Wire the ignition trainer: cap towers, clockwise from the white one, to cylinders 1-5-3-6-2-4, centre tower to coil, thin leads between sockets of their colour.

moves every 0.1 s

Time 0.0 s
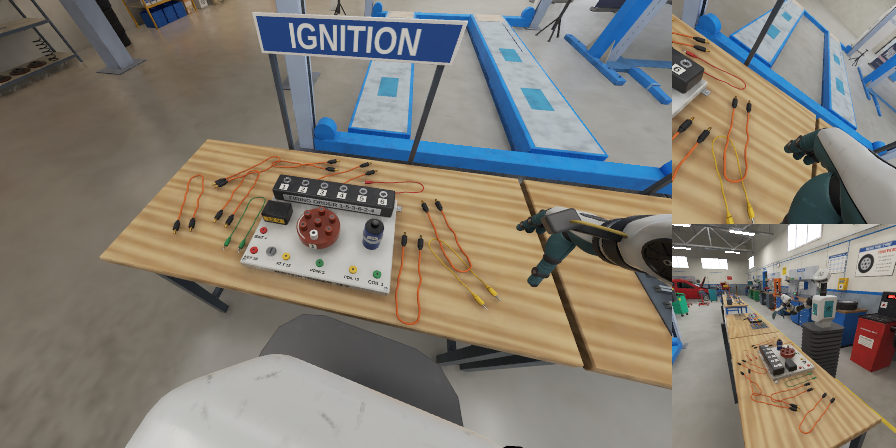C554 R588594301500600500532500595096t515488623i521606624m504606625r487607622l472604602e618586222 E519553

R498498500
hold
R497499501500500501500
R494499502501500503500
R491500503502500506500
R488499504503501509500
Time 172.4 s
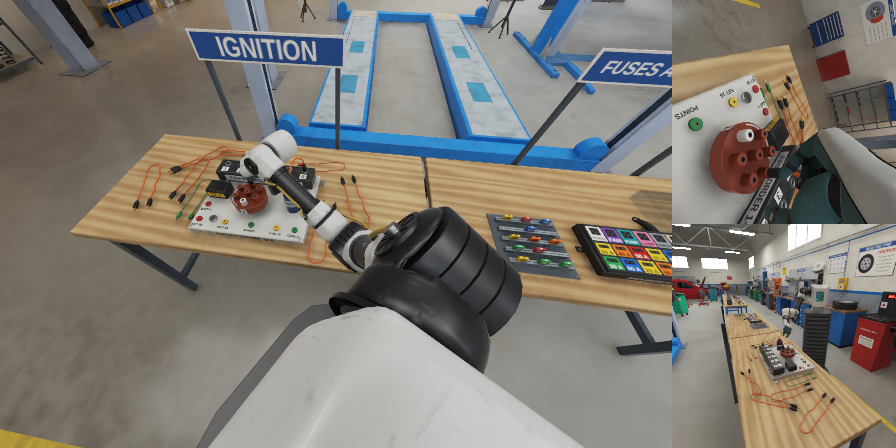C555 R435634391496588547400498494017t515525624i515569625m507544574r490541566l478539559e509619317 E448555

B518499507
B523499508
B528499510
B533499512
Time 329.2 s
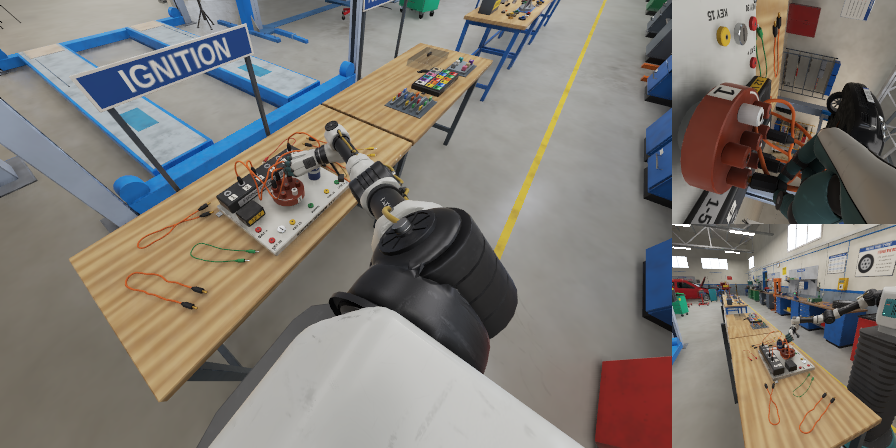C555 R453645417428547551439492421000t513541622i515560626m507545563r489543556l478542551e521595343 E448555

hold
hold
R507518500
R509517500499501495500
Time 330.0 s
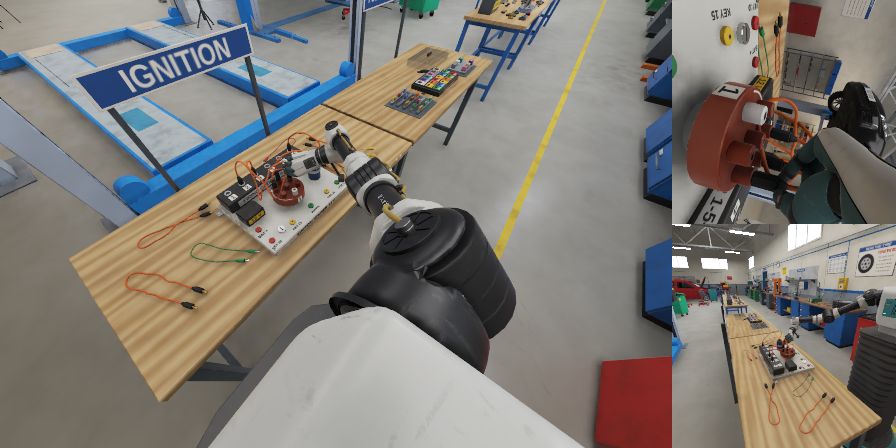C555 R454646418429548551438492422000t513542622i515561627m507545563r490543556l478542551e519593344 E448555

R505519496
R506519496
R508519496
R509519496
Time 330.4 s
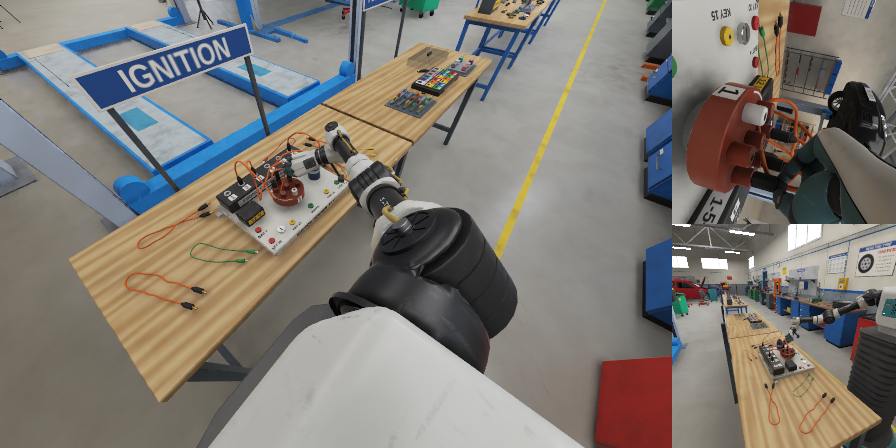C555 R454646417429548551438492422000t513542622i515561627m507545563r490543556l478542551e521595343 E448555

R509519498499500495500
R509520499
R507520498
R506520497
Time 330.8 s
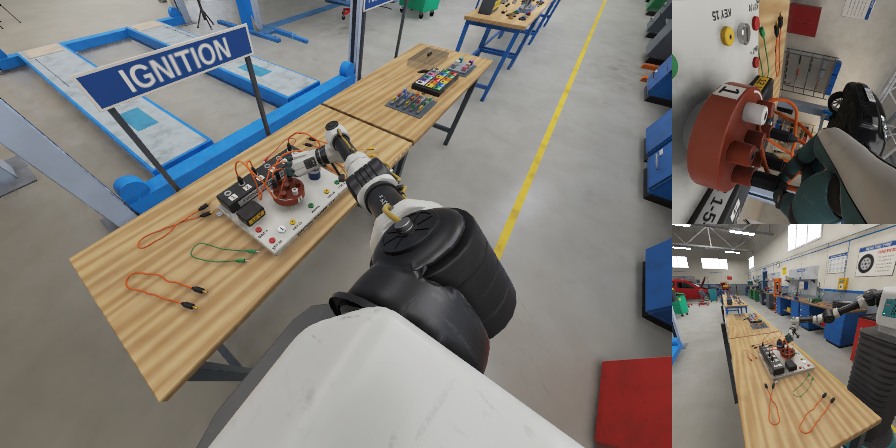C555 R454646418428548551439492421000t513542622i515561627m507545563r490543556l478542551e520593344 E448555

hold
hold
R503509498i508462481
R501499498t504516492i505471487m500500502r500499502l500499501
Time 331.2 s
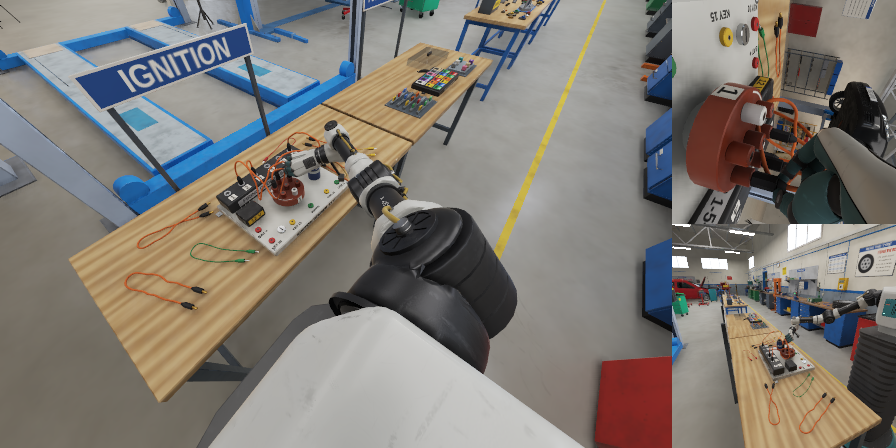C555 R454646418429549551438492422000t514542622i515561627m507545563r490543556l478542551e521594343 E448555

R500498498t502498499i502492496m500497504r500499503l501498505
Rt501485502i500507499m499499509r500498508l501498505
R502499498t500483502i499509499m499500508r500498507
Rt500484502i499509499m499501506
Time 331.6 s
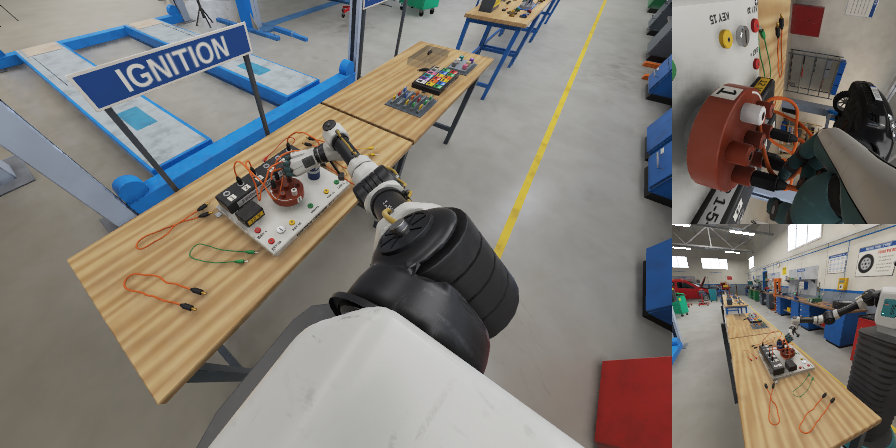C555 R454646416430551551438493422013t515528624i515568626m506543572r490541564l478540556e524596340 E448555

R500498498t500493500i499505499m500500502r500499503l500500502
Rt500499500m500500502r500500502
hold
Rl500500502
Ri500499500
